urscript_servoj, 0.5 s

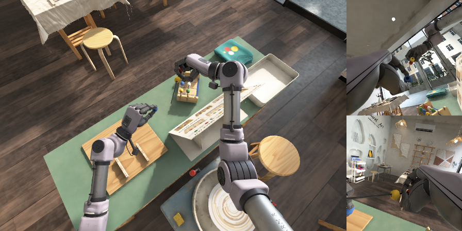R joints 38 -6 81 54 -74 -26, 656 -18 323, 5 66 -75, 69 52 50, 0, tips 15 38 108, 21 50 110, 5 44 70, -11 40 61, -27 39 55. L joints -1 4 102 104 -37 -81, 544 84 241, 66 -65 -37, -38 14 -92, 8, tips 15 -28 124, 21 -58 126, 5 -45 63, -12 -43 56, -28 -40 51. Torso joints 605. Base. Head 0 65. Camera 221 0 857, 43 0 -90, 0 -100 0
servoj([0.6597, -0.1072, 1.4116, 0.9434, -1.2998, -0.4453]) # right
rq_move(255) # right
set_thumb([0.015, 0.038, 0.108]) # right
set_index([0.021, 0.050, 0.110]) # right
set_middle([0.005, 0.044, 0.070]) # right
set_ring([-0.011, 0.040, 0.061]) # right
set_little([-0.027, 0.039, 0.055]) # right
servoj([-0.0153, 0.0773, 1.7879, 1.8130, -0.6416, -1.4152]) # left
rq_move(233) # left
set_thumb([0.015, -0.028, 0.124]) # left
set_index([0.021, -0.058, 0.126]) # left
set_middle([0.005, -0.045, 0.063]) # left
set_ring([-0.012, -0.043, 0.056]) # left
set_little([-0.028, -0.040, 0.051]) # left
set_torso([0.605])
set_base([0.000, 0.000, 0.0000])
set_head([0.0000, 1.1278])

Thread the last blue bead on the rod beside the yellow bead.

set_thumb([0.016, 0.042, 0.106]) # right
set_index([0.021, 0.046, 0.107]) # right
set_middle([0.005, 0.044, 0.069]) # right
servoj([-0.0880, 0.0140, 1.8541, 2.2452, -0.7559, -1.9220]) # left
rq_move(255) # left
set_thumb([0.017, -0.040, 0.121]) # left
set_index([0.020, -0.047, 0.121]) # left
set_middle([0.005, -0.044, 0.064]) # left
set_base([0.000, 0.000, 0.0002])
